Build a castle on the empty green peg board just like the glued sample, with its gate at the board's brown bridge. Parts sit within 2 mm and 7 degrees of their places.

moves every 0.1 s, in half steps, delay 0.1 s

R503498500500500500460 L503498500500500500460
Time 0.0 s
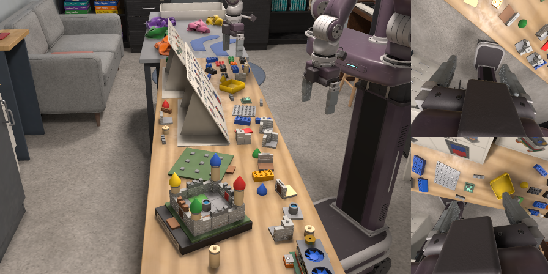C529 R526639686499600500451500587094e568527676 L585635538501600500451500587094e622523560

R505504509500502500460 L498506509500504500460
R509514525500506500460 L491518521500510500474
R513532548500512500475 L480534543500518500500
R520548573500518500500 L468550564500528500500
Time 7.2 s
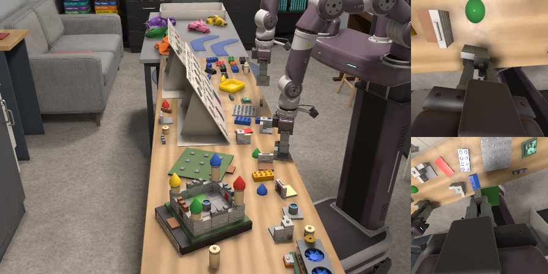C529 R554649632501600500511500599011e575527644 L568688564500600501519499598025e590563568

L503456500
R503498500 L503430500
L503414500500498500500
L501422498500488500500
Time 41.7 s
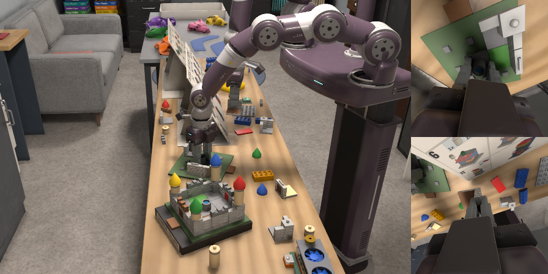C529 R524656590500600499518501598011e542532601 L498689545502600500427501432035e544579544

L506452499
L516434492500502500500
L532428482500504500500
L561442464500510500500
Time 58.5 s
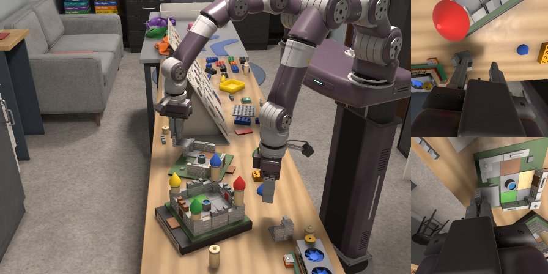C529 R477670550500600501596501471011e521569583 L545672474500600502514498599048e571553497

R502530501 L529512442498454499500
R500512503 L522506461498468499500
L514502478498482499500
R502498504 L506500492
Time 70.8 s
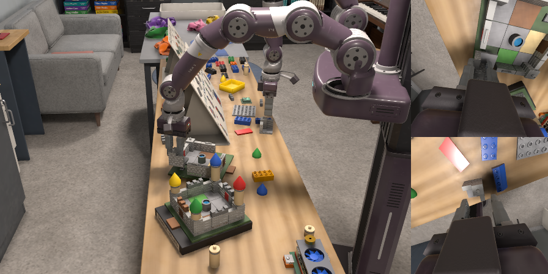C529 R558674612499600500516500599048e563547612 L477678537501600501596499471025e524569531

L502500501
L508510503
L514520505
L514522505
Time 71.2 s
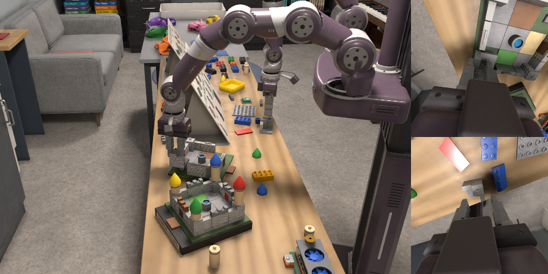C529 R558674612499600500516500599048e563547612 L478680538502600501596499471025e523570531

L509520505
L508514503
L506508502
L504506501
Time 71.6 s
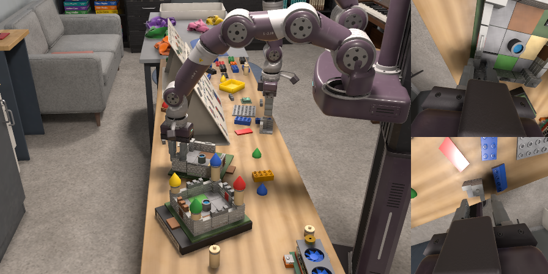C529 R558674612499600500516500599048e563547612 L479684538502600501596499471025e523573532

L503506502
L502506501
L502506501
hold
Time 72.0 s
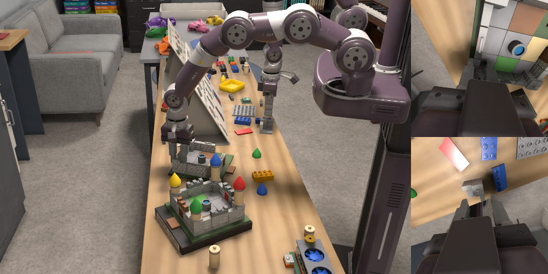C529 R558674612499600500516500599048e563547612 L479686539501600500596499471025e523574532

hold
L503504500503500500500
hold
hold
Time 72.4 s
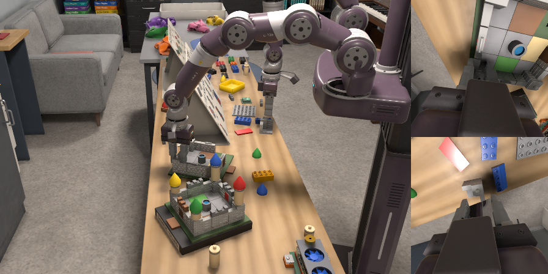C529 R558674612499600500516500599048e563547613 L479686539501600501596499471025e523575532

L500498500500500500500
hold
hold
hold
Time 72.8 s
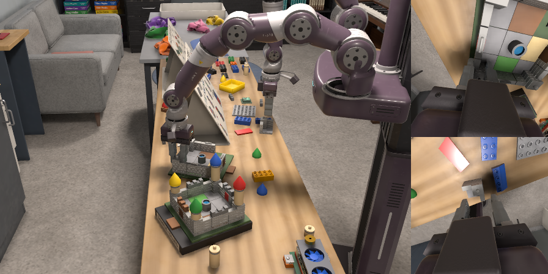C529 R558674612499600500516500599048e563547613 L479686539502600500596498471025e523575532

L503498500500500500500
hold
hold
hold
L502498501500500500512
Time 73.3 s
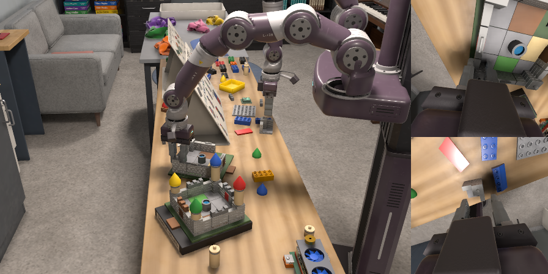C529 R558674612499600500516500599048e563547613 L479686538502600500596498471025e523574532

hold
R502498501500500500492
R502510501 L503486500
R500528500500498503500 L502466501499500502511
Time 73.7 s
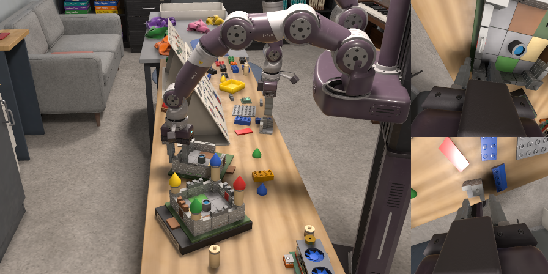C529 R558674612499600500516500599040e563547613 L479686539502600500596498471037e523575532

R501540498 L502444497
R501546498500500500492 L503424490499498502500
R501542498 L504422462500494500500
R503530500 L508434430498490499500
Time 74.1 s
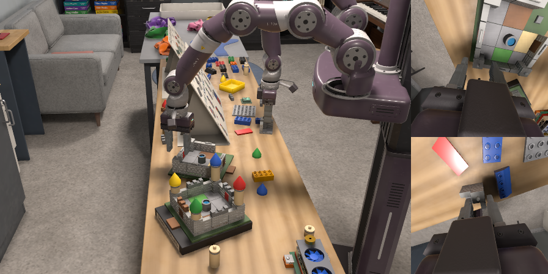C529 R558683612499600500516500599032e559555612 L479673537500600500596500472048e525565531

R503516500 L513446407500490497500
L519450393501488498500
L524452390500488500500
R500498500499500502468 L527452390498490499500
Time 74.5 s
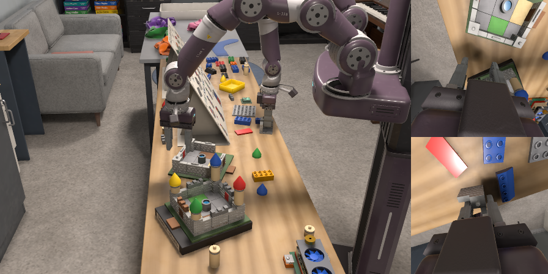C529 R558686612499600500516500599032e557560612 L482661517501600501598499480048e529554520

R502498501 L530452392498492499500
L531450390498492499500
L535460388498490499500
L537476387498490499500
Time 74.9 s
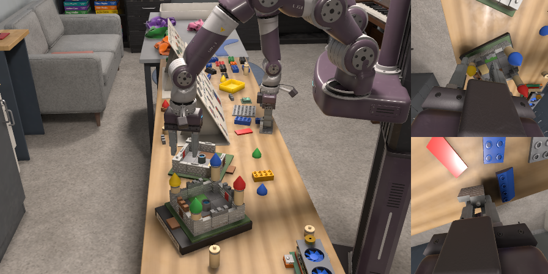C529 R558686612499600500516501599025e558560613 L488651494500600501599500486048e535545507

L538488385498492499500
L539494384498494499500
L542498383498492499500
L542500386498492499500
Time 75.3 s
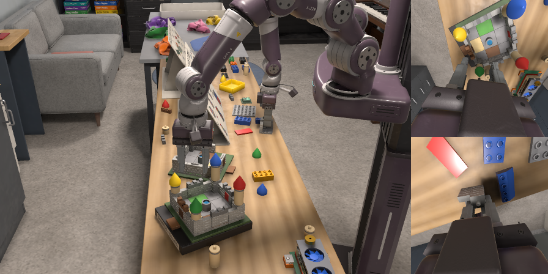C529 R558686612499600500516501599025e558560613 L495649469501600501600499492048e540544494

L541504390497494500500
L540512399497494500500
L533538417
L526570437497496500500
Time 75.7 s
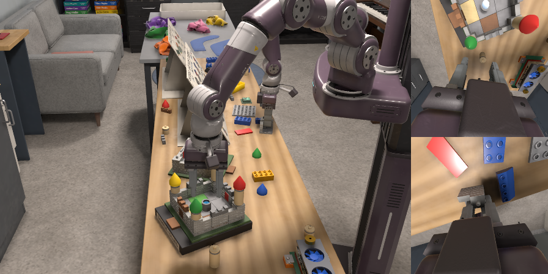C529 R558686612499600500516501599025e558560613 L503652447501600501600499497048e545548481

L518586453
L515586464500498500500
L514568473499498502500
L509548482
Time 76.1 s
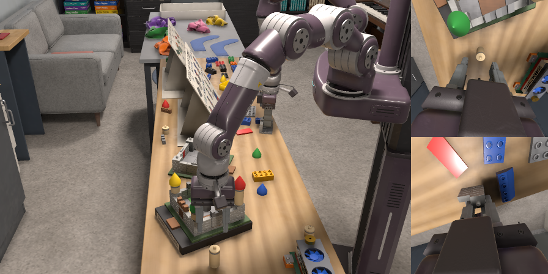C529 R558686612499600500516501599025e558560613 L507669438501600502600499498048e544562472

L507526490
hold
hold
R502496501 L502500501500500500492
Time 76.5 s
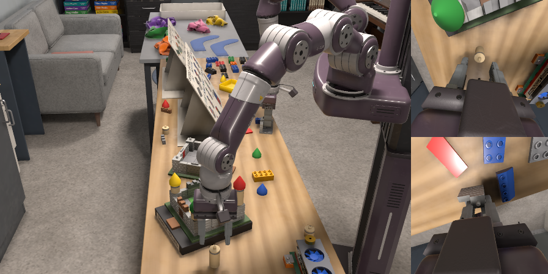C529 R558686612499600500516501599025e558560613 L508674436500600501600500499048e544567469

R502478501 L502516501
R502456501 L503534502
R501430498 L505546504
R496416495500504500500 L503548502499500502492
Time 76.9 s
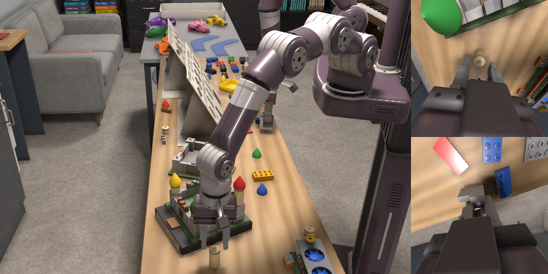C529 R558680612498600500516501599025e559555613 L508680436501600501600499499040e543571469

R487432480501518498500 L502536501
R477458465501532498500 L502524501
R469478456500538500500
R465490453500540500500 L502502501
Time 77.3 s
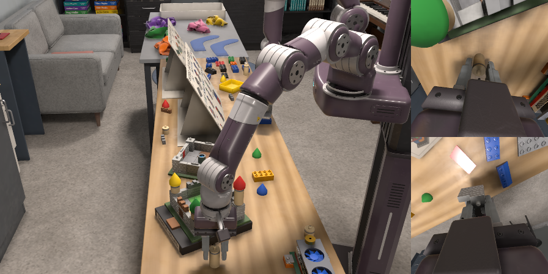C529 R554667606498600500531501595025e566542609 L508687436501600501600499499032e542578468

R464494452500542500500
R469496456499538502500
R478498463499532502500
R483498467497528500500
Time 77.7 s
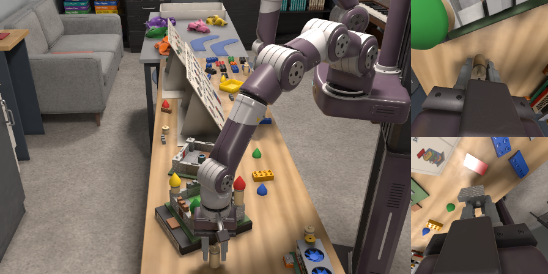C529 R547666596499600500557501582025e565541601 L508688436500600500600500499032e542578468

R480496470499526502500
R479496469500528500500 L502498501500500500468
R469496456500538500500
R453494436499556502500
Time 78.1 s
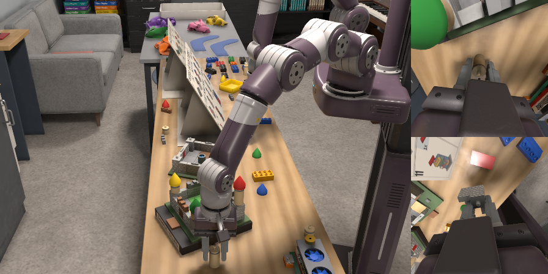C529 R542666589499600500574501567025e564542596 L508688436500600500600500499032e542578468

R446494423499566502500
R445496417499568502500
R444496419499570502500
R444498419499570502500
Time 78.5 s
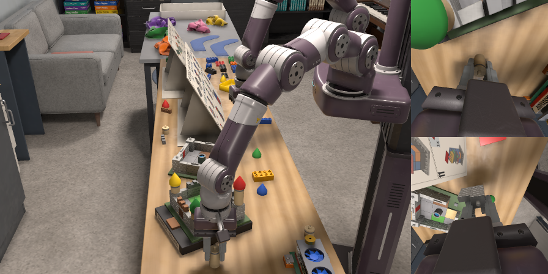C529 R530665572499600501597500525025e562547587 L508688436500600500600500499024e542578468

R447502424499566502500 L503496502
R453506433499558502500
R465522450498544503500
R479542471498526503500
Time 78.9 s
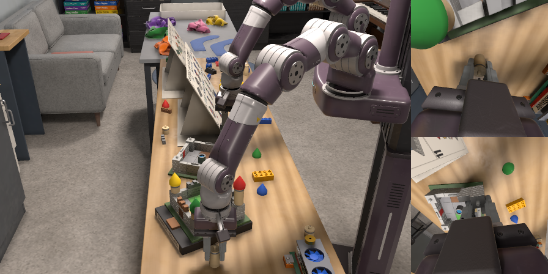C529 R519666556500600501598500479025e559555579 L508687436500600500600500499024e542578468

R491550488499512502500
R498542499
R503526502
hold
